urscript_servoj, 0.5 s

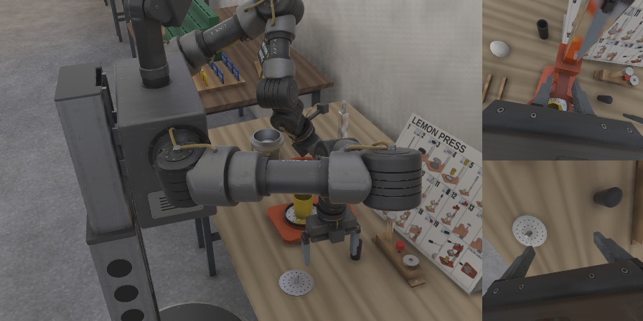R joints 98 32 -116 131 -69 -9 -85, 392 -221 86, 1 0 -100, 100 1 1, 110. L joints 121 -13 -120 122 -68 -15 47, 475 21 194, 55 5 -83, 10 -100 0, 36. Torso joints 657. Base. Camera 24 -1080 973, 16 82 -54, 97 -23 -6
servoj([1.7164, 0.5575, -2.0208, 2.2878, -1.2104, -0.1537, -1.4759]) # right
rq_move(1) # right
servoj([2.1188, -0.2205, -2.0971, 2.1276, -1.1839, -0.2641, 0.8176]) # left
rq_move(173) # left
set_torso([0.657])
set_base([0.000, 0.000, 0.0000])

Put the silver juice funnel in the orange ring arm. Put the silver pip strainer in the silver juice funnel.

servoj([1.7163, 0.5577, -2.0207, 2.2865, -1.2103, -0.1529, -1.4773]) # right
rq_move(0) # right
servoj([2.2058, -0.2177, -2.0115, 2.2005, -1.2119, -0.1832, 0.8839]) # left
set_base([0.000, 0.000, 0.0001])
